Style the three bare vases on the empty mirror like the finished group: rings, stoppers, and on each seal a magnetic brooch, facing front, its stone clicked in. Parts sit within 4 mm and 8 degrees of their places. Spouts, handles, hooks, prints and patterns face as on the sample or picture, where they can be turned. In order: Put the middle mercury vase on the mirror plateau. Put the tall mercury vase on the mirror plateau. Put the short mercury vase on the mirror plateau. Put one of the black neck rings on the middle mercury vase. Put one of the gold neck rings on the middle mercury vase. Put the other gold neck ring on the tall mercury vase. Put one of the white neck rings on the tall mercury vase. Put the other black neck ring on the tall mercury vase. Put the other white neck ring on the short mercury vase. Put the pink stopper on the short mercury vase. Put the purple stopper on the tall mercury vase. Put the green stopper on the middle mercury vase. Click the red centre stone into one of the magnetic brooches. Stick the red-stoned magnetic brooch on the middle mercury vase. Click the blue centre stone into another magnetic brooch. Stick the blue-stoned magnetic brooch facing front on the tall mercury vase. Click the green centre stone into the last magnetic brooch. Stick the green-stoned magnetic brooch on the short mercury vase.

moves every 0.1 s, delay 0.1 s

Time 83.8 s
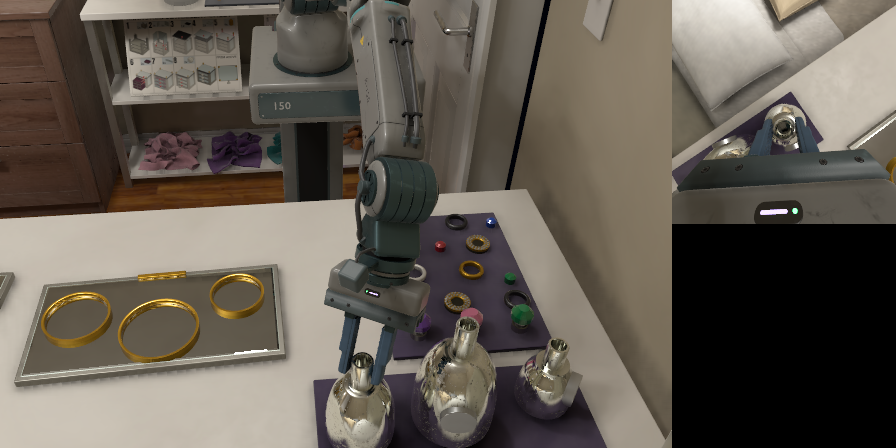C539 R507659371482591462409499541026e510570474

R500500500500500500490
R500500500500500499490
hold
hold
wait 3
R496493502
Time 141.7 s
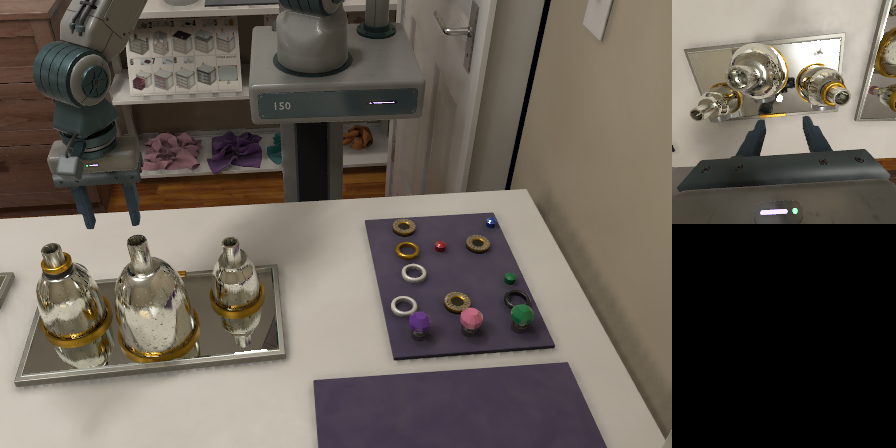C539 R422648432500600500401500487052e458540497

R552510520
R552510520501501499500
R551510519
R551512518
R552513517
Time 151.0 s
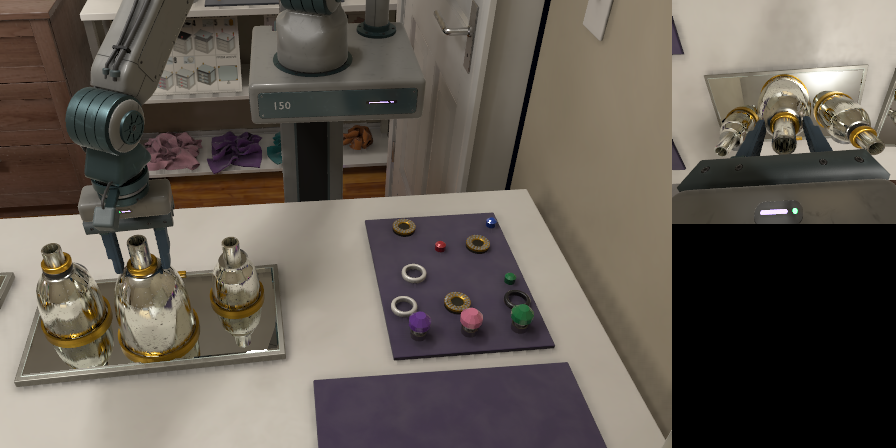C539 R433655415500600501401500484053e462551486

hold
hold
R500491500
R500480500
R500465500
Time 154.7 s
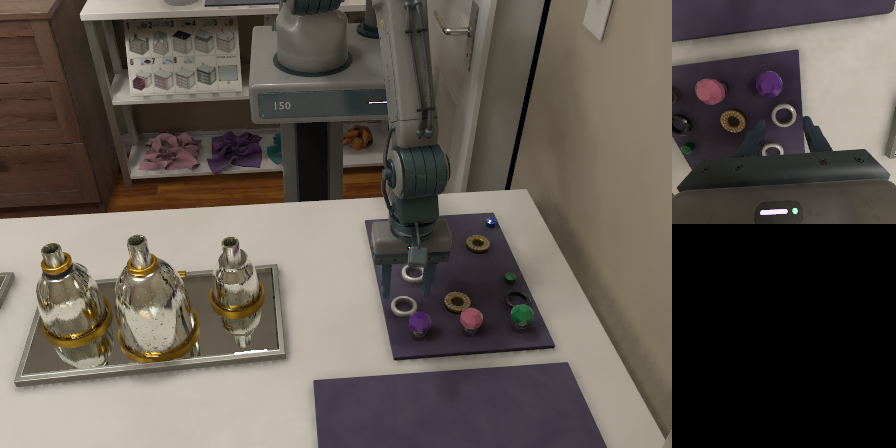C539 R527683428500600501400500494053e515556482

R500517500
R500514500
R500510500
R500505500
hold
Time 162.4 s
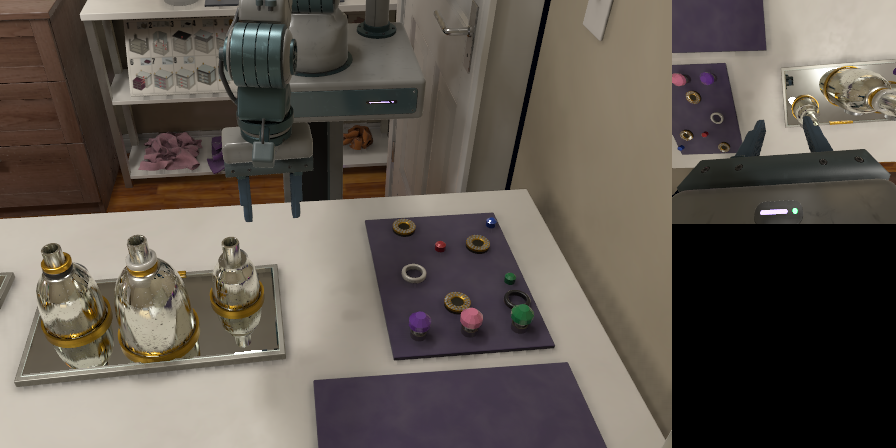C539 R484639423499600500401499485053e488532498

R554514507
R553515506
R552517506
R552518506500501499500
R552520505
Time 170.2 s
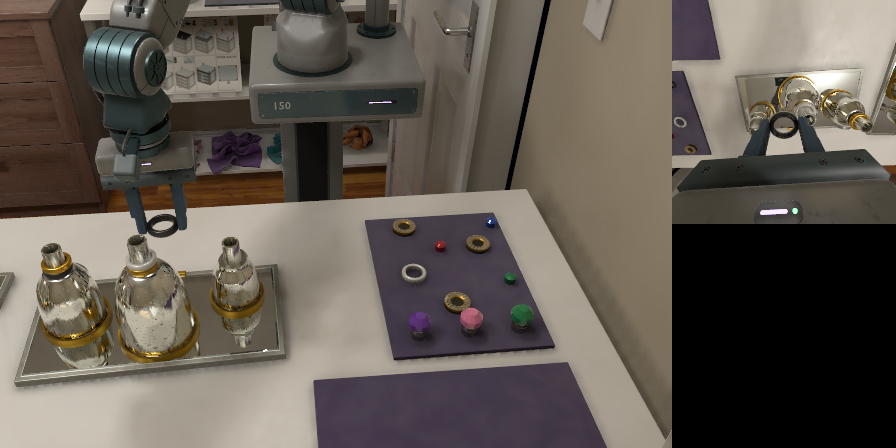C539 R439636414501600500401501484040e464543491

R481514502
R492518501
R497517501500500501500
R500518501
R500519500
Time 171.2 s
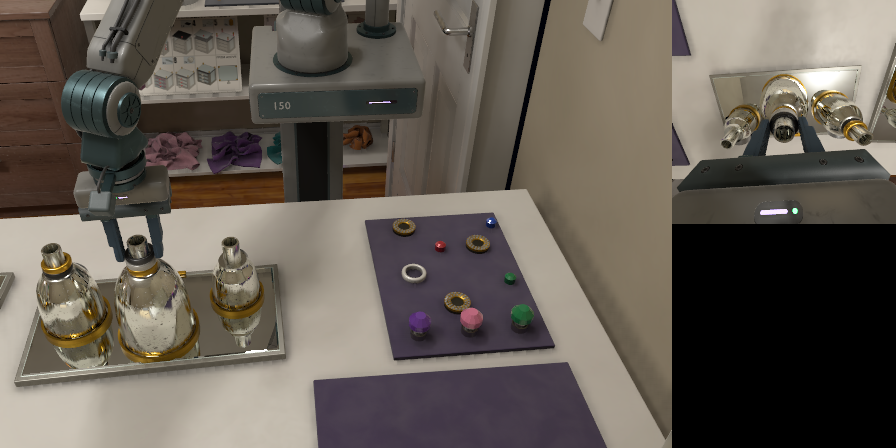C539 R432650415500600500401500484040e461549488

hold
R500501500500500500513
hold
hold
hold
hold
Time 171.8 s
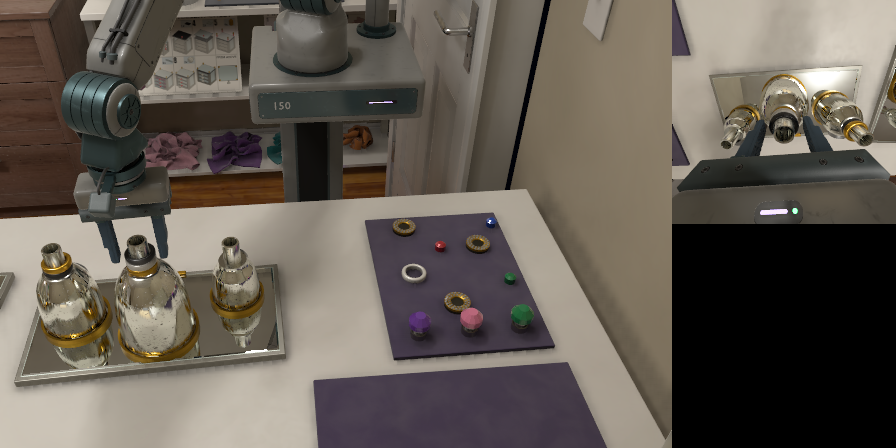C539 R432650415500600500401500484053e461549488

hold
R500490500
R501480501
R508471507
R517471514
R530481522500501500500
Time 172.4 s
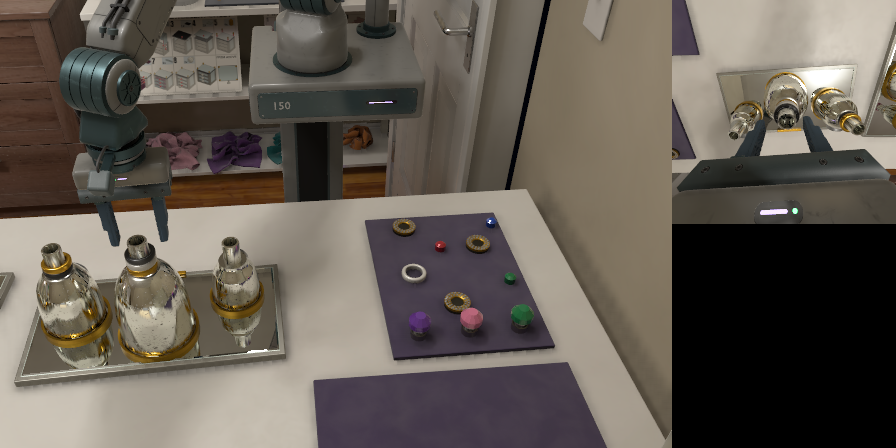C539 R436640418500600500401500484053e463542493

R540496528
R546506529
R547510527
R547513525
R547515523e525490507
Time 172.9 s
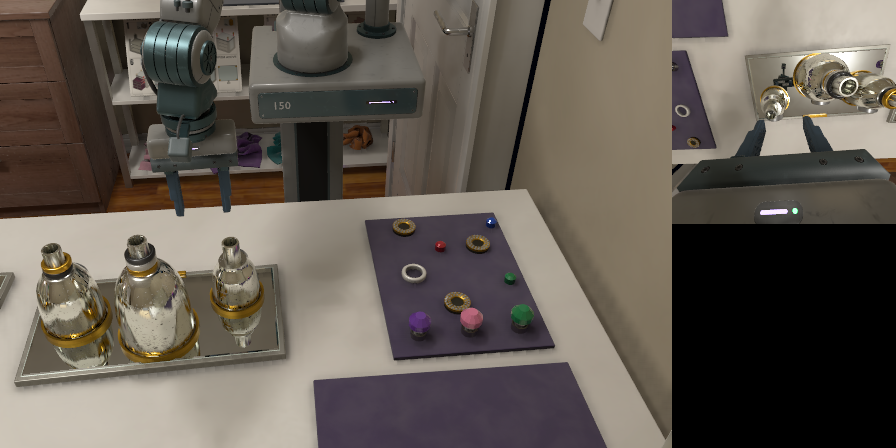C539 R458642432500600500401500485053e475530501

R548517521501501500500
R549517519
R549519517
R548520515
R548521513500500499500
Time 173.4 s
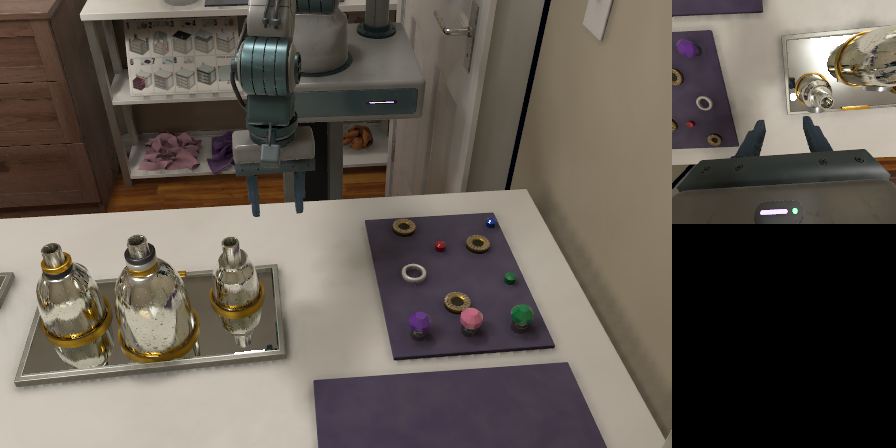C539 R483651441499600501401500486053e487528502

R549522512
R549523510
R549524509
R548524507500501500500
R548525506
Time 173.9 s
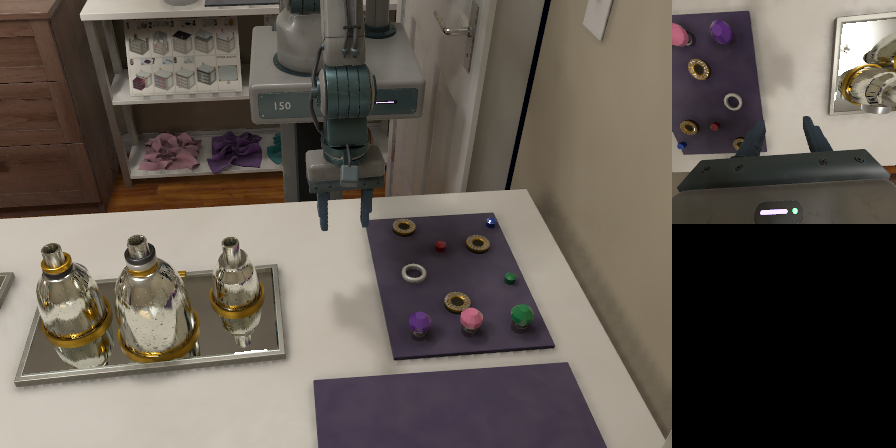C539 R509663446500600501401500487053e501533498

R547527504
R545528502
R540527501
R533523499
R522519499500501500500
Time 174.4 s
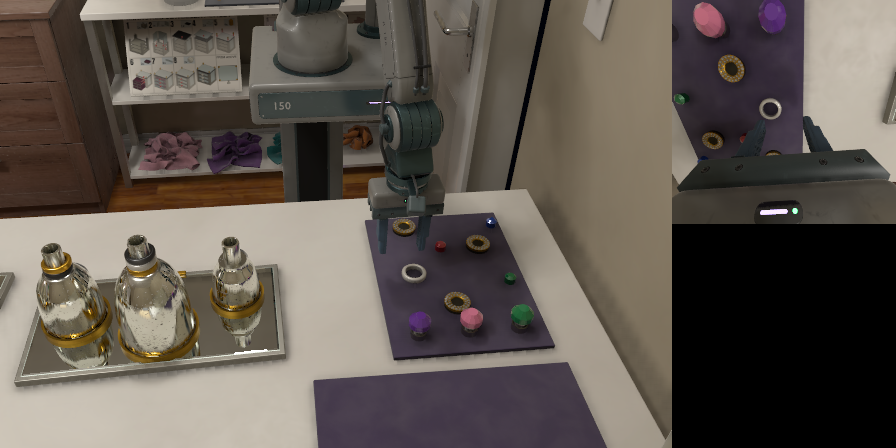C539 R530677448500600501401500487053e516543492

R512514499
R505508500
hold
hold
hold
hold
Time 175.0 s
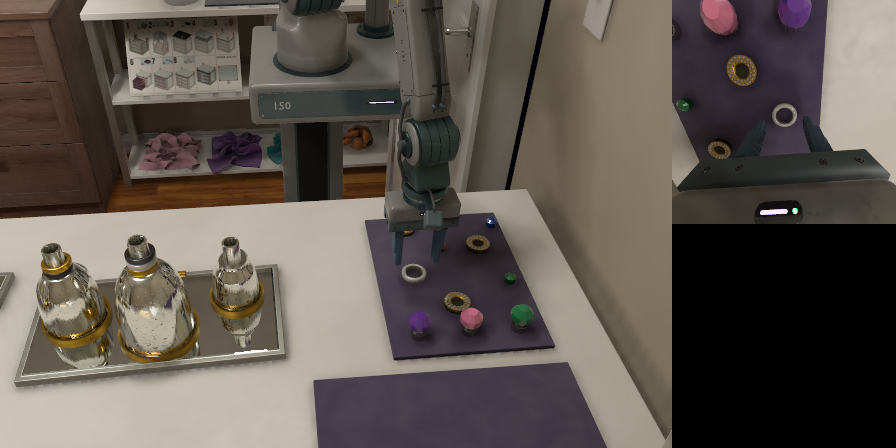C539 R534681447500600501401500488053e519546490

R500505500
R500511500
R499516500
R499517500
R500514500
R500510500
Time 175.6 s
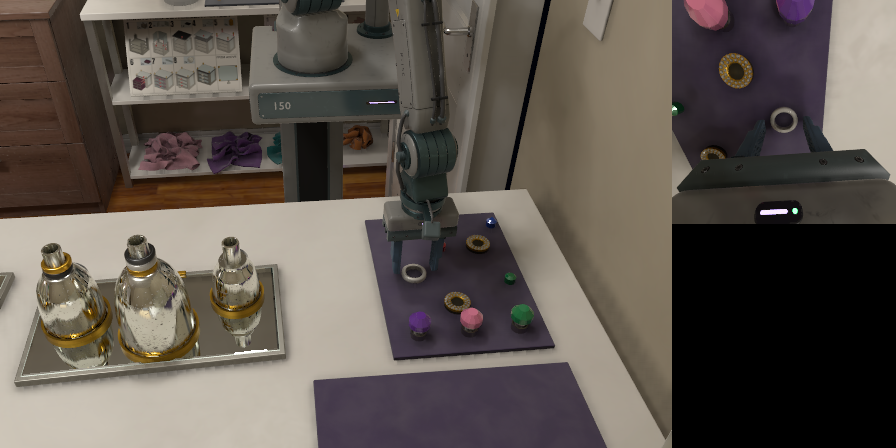C539 R533688447500600501401500488053e520551487

R500505500
hold
hold
R500500500500500500460
R500500500500500500460
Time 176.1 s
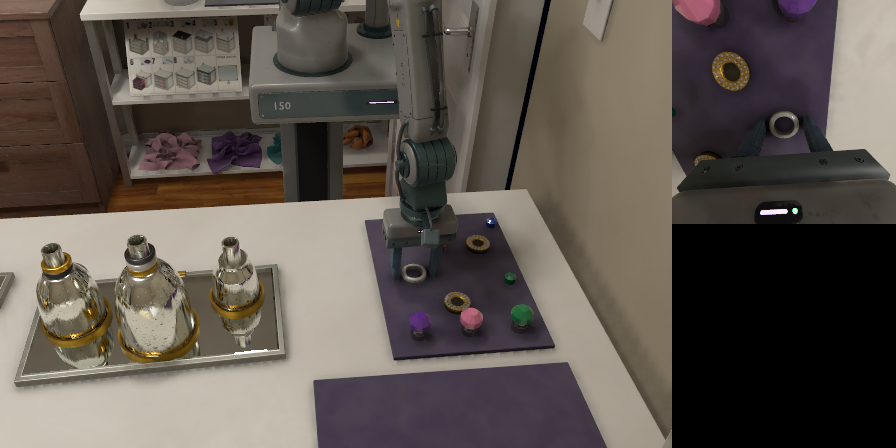C539 R534690447500600501401500488048e520553486

R500500500500500500460
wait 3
R497492499
R492483498
R478476496
R464474493
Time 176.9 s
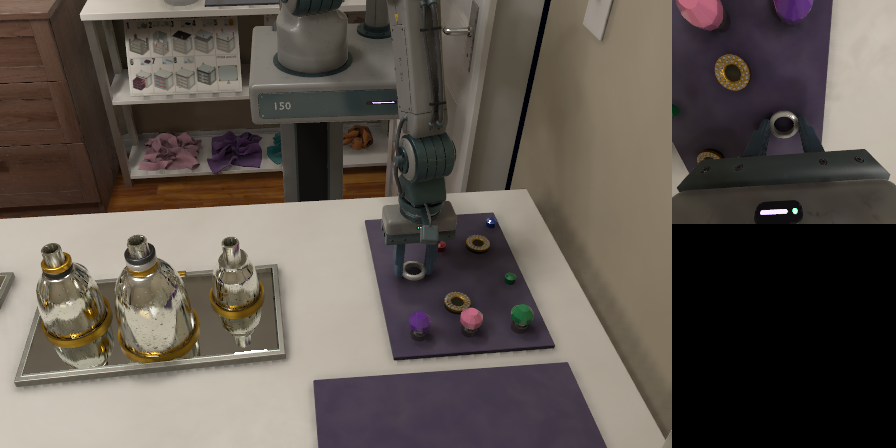C539 R531685447500600501401500488040e516548488

R456472490
R454472489
R454473490
R454473489
R453473488
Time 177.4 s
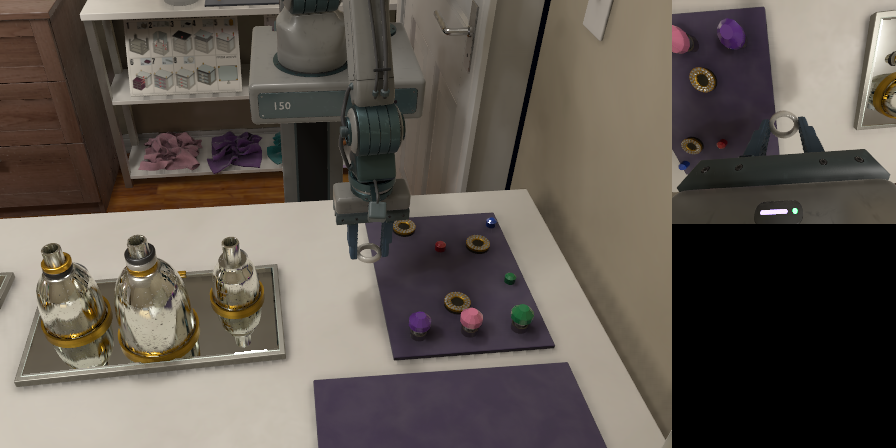C539 R509671442500600501401500488040e500538492

R453474487500499500500
R453475487
R454476487
R458479488
R464482489
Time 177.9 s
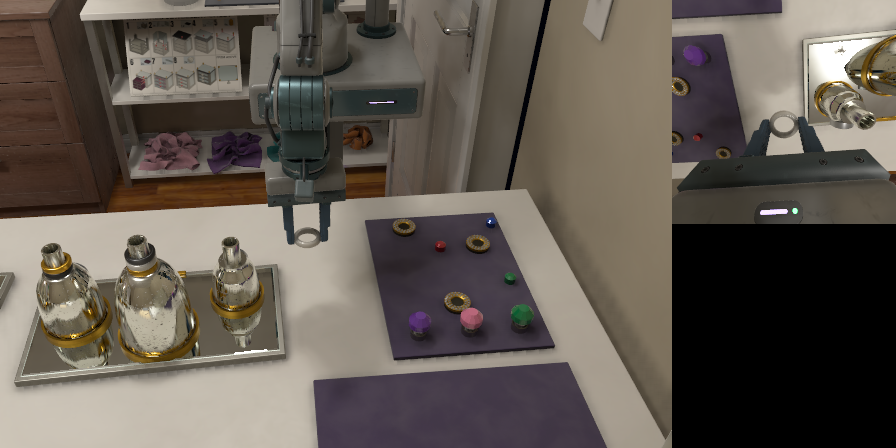C539 R485658435500600501401500487040e486534496

R474487492
R483492495
R492496497
hold
hold
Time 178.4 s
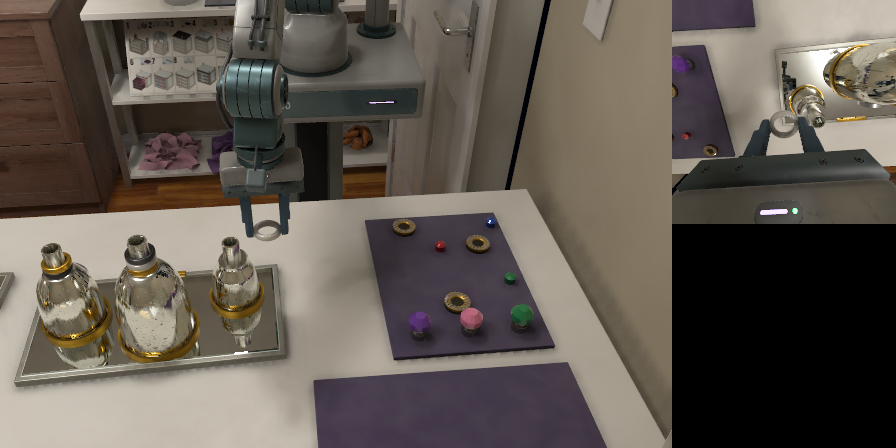C539 R475653432500600501401500487040e482534496

hold
hold
R492501501
R484501503
R473501504
R468502505
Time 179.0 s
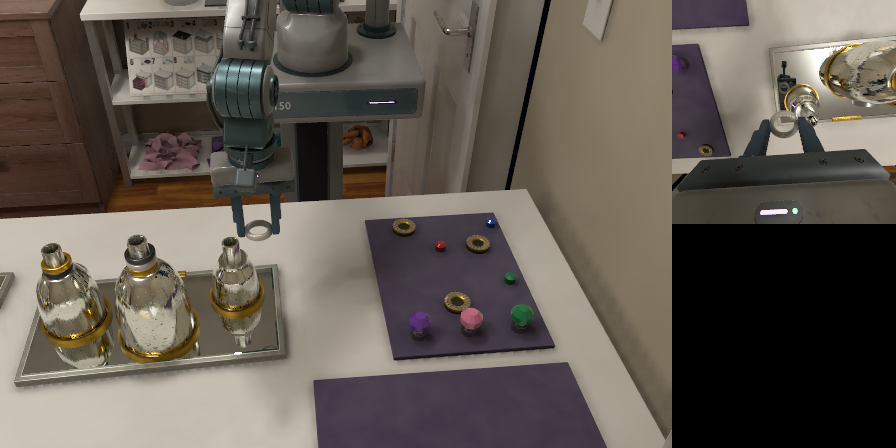C539 R469653433500600501401500487040e479534497

R472508505
R481515503
R492518501
R498519500
R500520500
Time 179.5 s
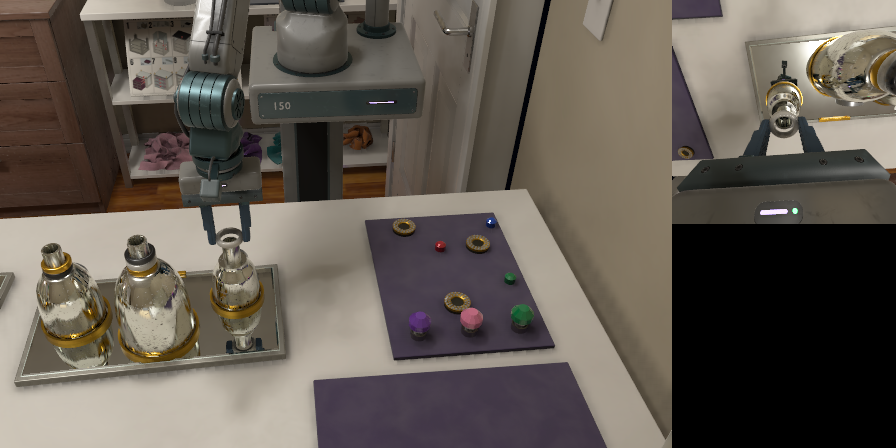C539 R460660434500600501401500487040e474537494

R500522500
R499519500
R500513500
R500506501
hold
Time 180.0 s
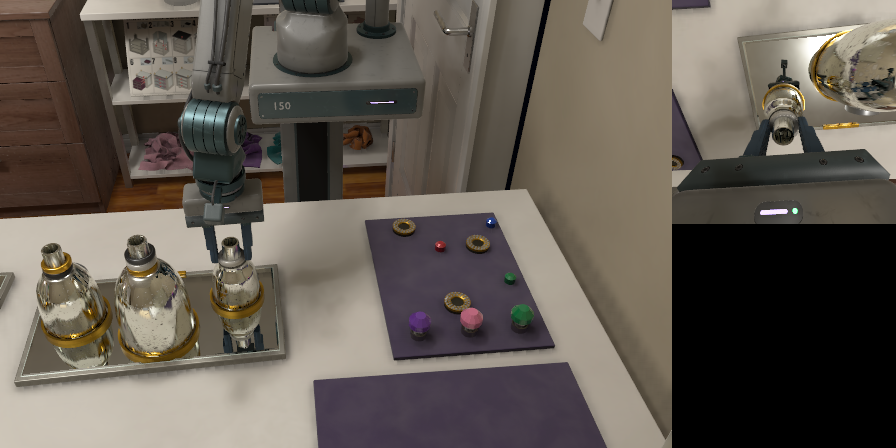C539 R460668434500600501401500487040e473542490

hold
R500501500
R500501500500500500513
hold
hold
hold
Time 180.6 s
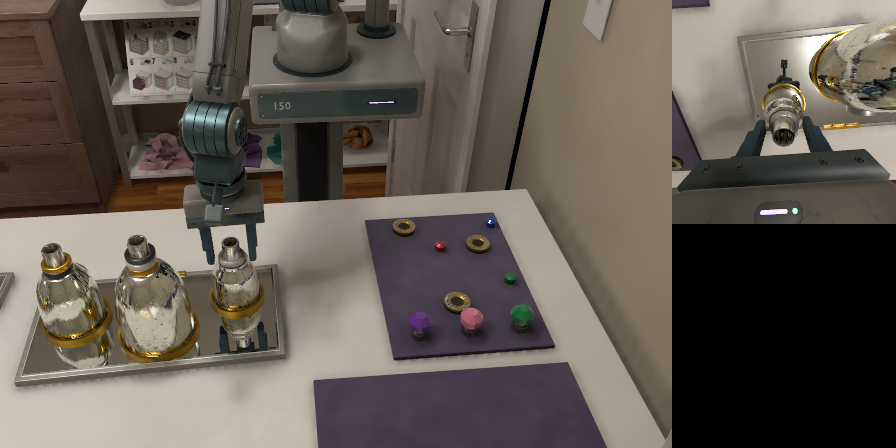C539 R460668435500600501401500487053e473542490

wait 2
R500490500
R501479500
R508468498
R518465497500500500494
R535474493
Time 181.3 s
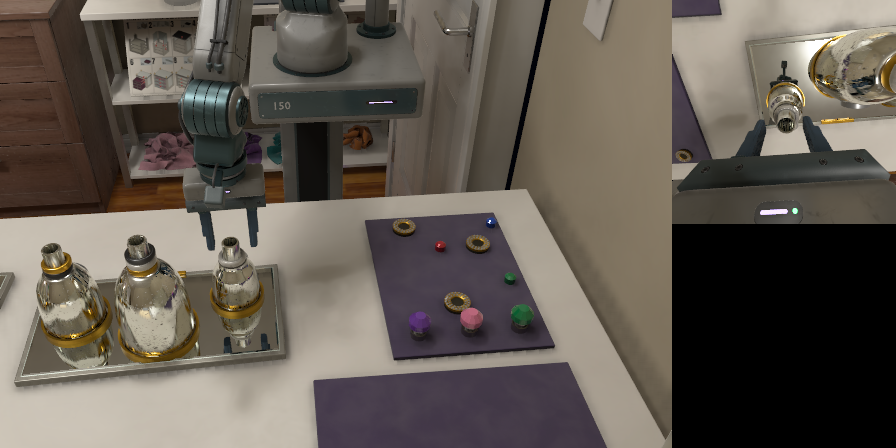C539 R463657434500600500401500487051e476536495

R547487491
R554497489
R555500490
R555502490
R555504490
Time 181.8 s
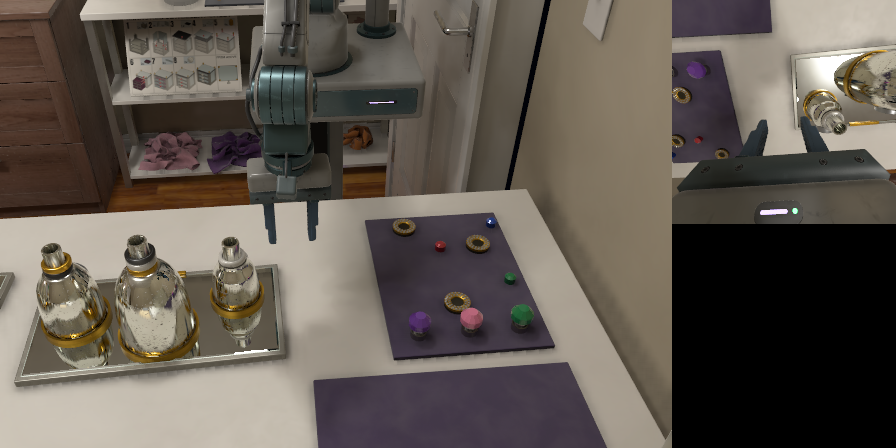C539 R487654429500600501401500487047e487535494

R554507489500501500500
R554509489
R554511490
R554512490
R553514490
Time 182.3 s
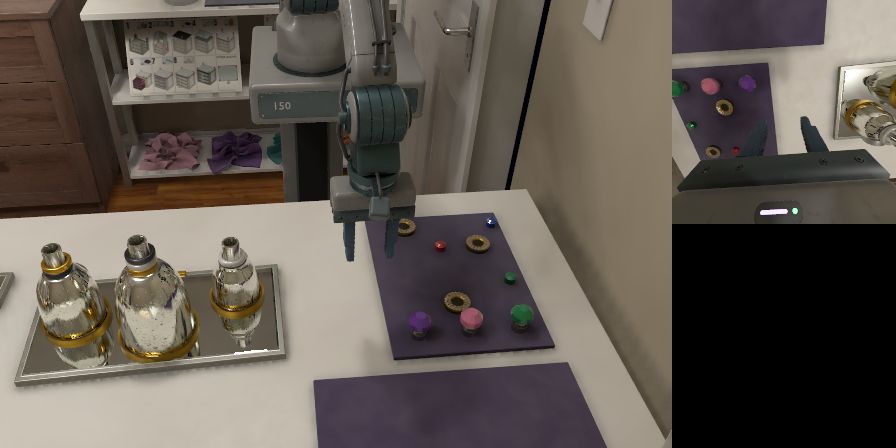C539 R518659423499600501401499488047e505543489

R552516489
R551519489
R549520490
R544520492
R537518492
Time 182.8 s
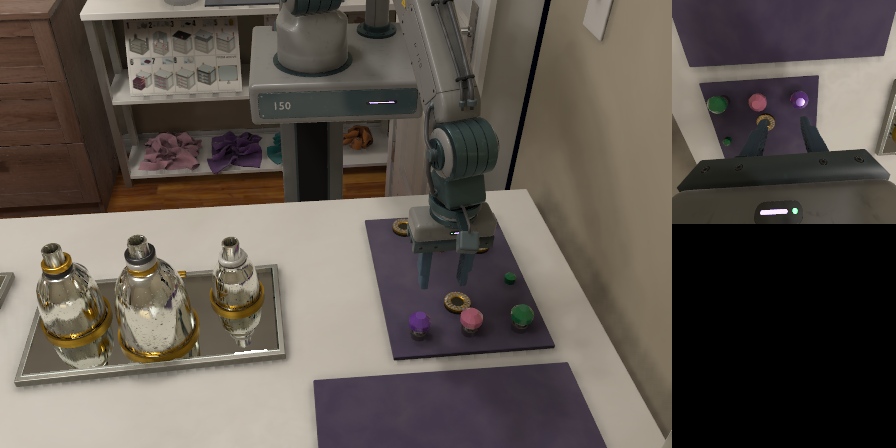C539 R542668418499600501401499488047e517554484

R526515494
R517511496500501499500
R508505498
hold
hold
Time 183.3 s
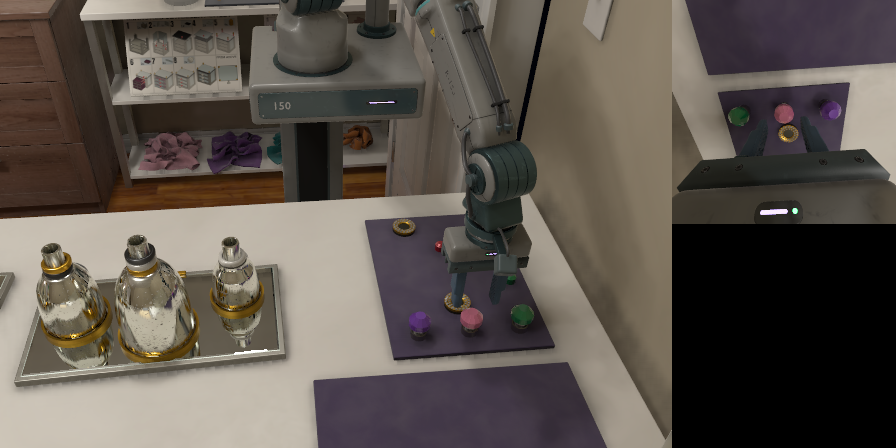C539 R552673416500600501401500489047e524563482

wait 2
R500507500
R500514500
R500521500
R500522500
R499519500
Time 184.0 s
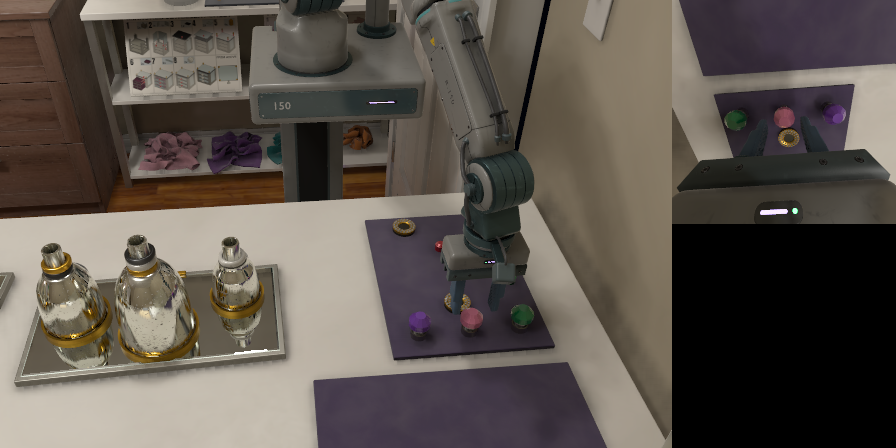C539 R552680416500600501401500489047e524568480

R499513500
R500506500
hold
hold
R499500500500499500460
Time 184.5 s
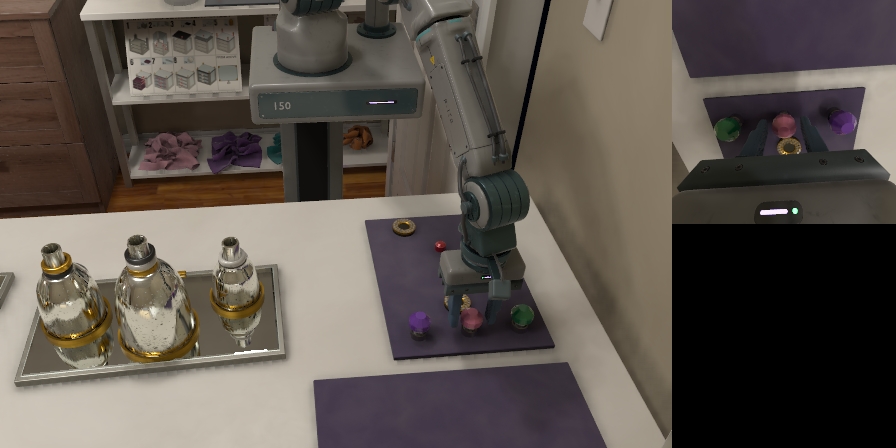C539 R552684416500600501401500489047e525570479

R499500500500499500460
R500500500500500500460
R500500500500501500490
R500500500500500500490
R500500500500500500490
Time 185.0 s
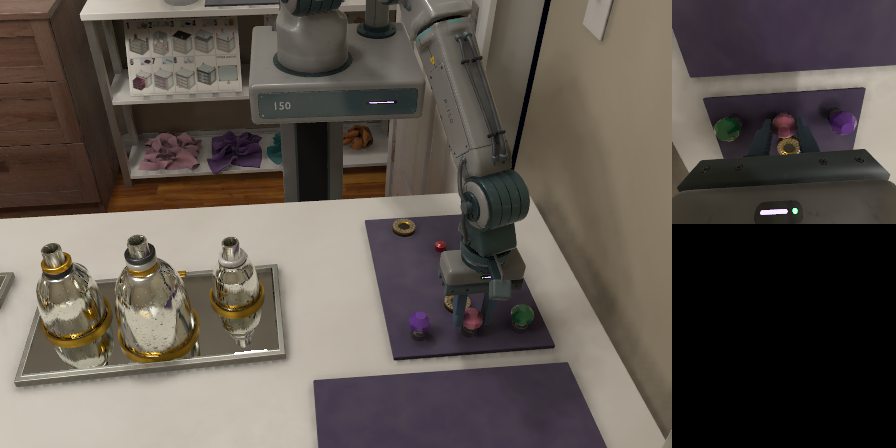C539 R552684416500600501401500488032e525570479

hold
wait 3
R500491500
R497481501
R486472504
R473470507500502500500
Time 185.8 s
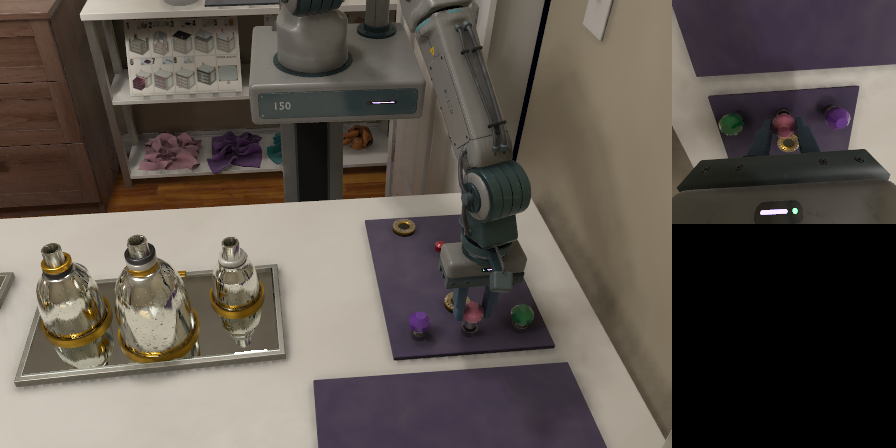C539 R551680416500600501401500489032e524568480

R461472508
R455476509500502500500
R452479510500502500500
R452480511500502501500
R451481510500502501500
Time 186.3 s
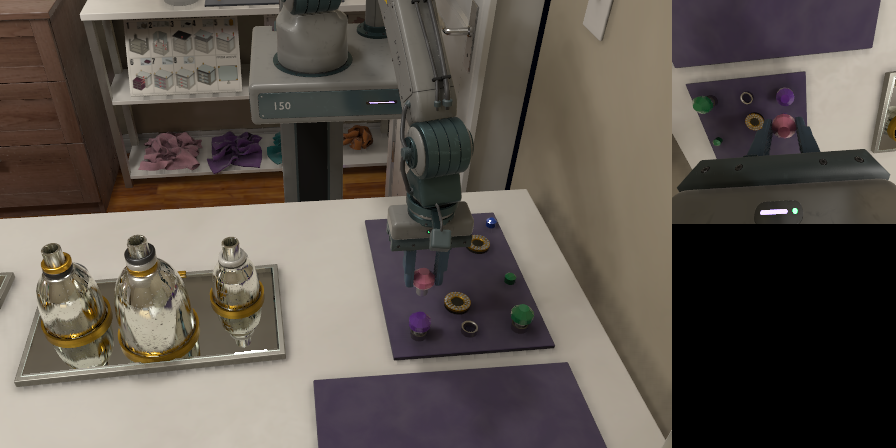C539 R527665421500600500400500492032e510548486

R451482510501502500500
R450483509501502500500
R451483509500503500500
R451483508500503500500
R451483508
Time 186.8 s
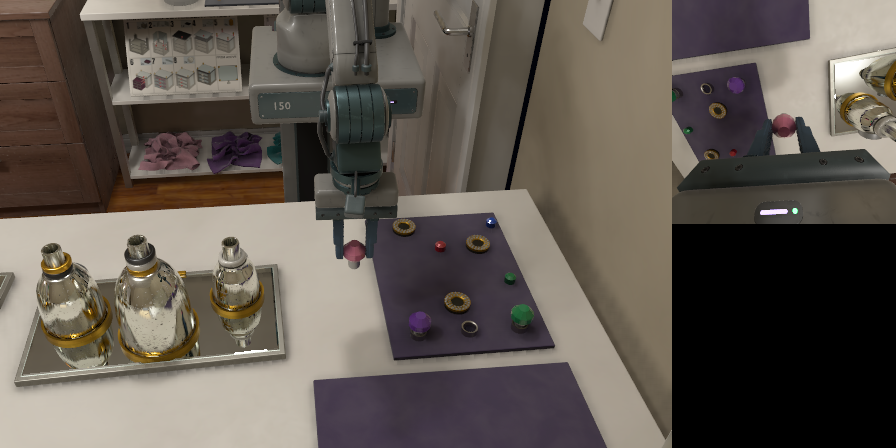C539 R502656426500600500400500497032e496538492

R450483507501502500500
R451484506500503500500
R457485504500504501500
R463489503500504501500
R473493502500503500500
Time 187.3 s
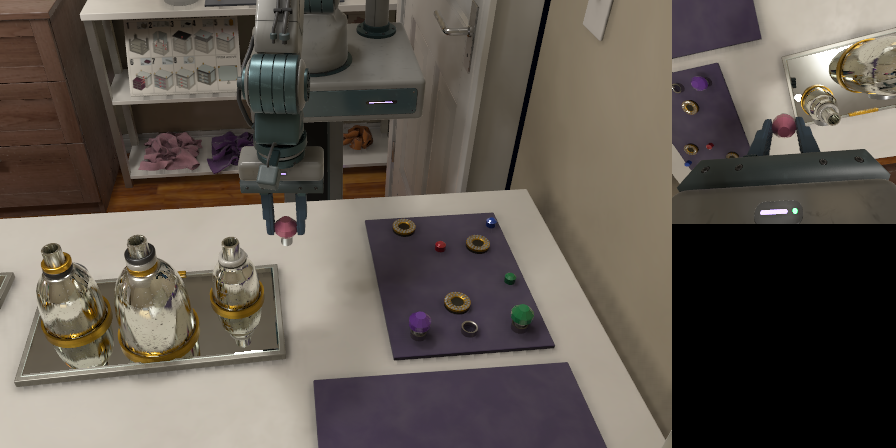C539 R479649429500600501400500502032e485533497

R481497502500502500500
R491499501
hold
hold
hold
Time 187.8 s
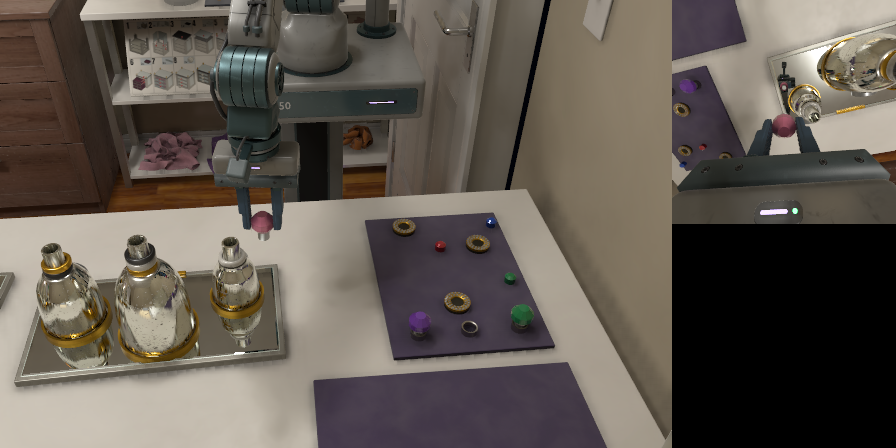C539 R474648430500600501400500504032e483533497

hold
R493500502
R485500505
R475500509
R471502510
R474507509
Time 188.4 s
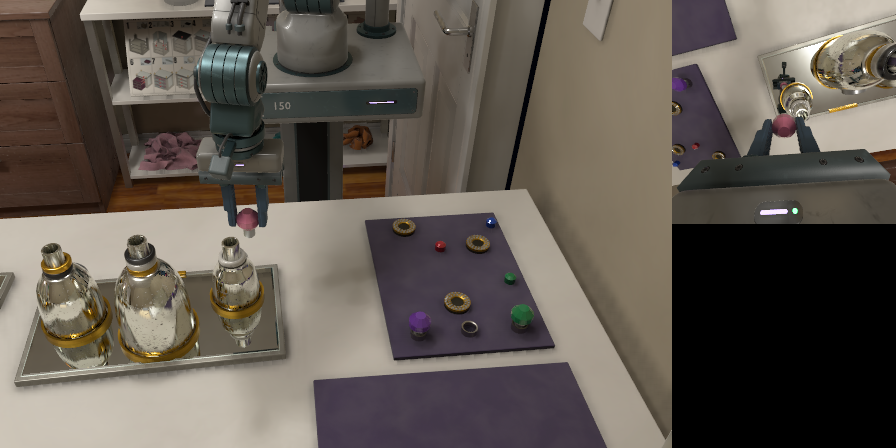C539 R465648433500600501400500504032e479532498

R482513506
R491518503
R497520501
R500517500
R500513500
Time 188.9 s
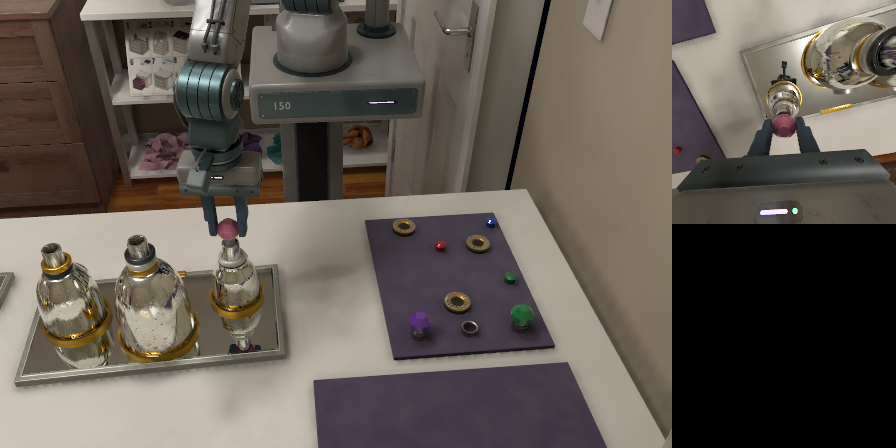C539 R460657434500600501400500504032e476536495

hold
R500502500
hold
hold
R500501500500501500515
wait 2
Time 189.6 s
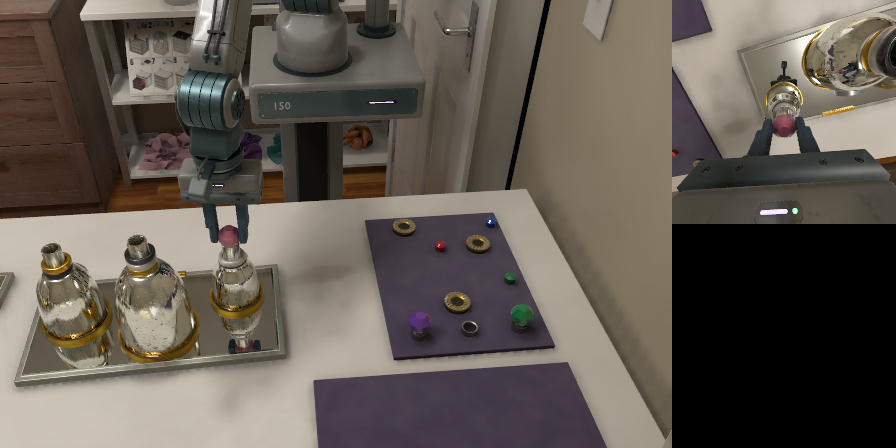C539 R460658434500600501400500505047e475537494

hold
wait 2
R500490500
R502481500
R514475497
R528477493
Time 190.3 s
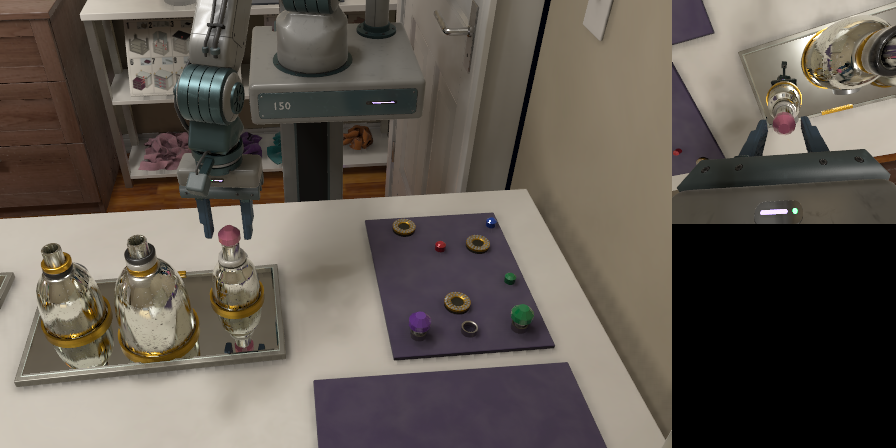C539 R461653434500600500400500505047e477533497

R541482489
R547490487
R550497486
R551502486
R551506486
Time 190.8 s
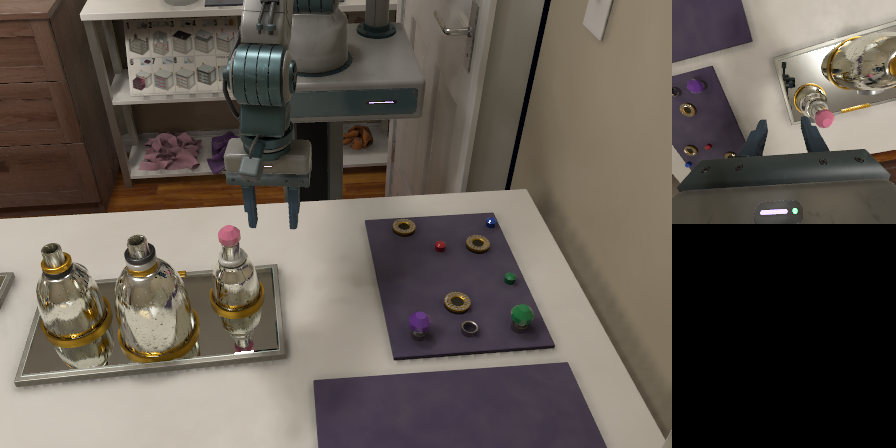C539 R483647428500600501400500505047e489533496

R550509486
R549512486
R549515487
R547519487
R546522487
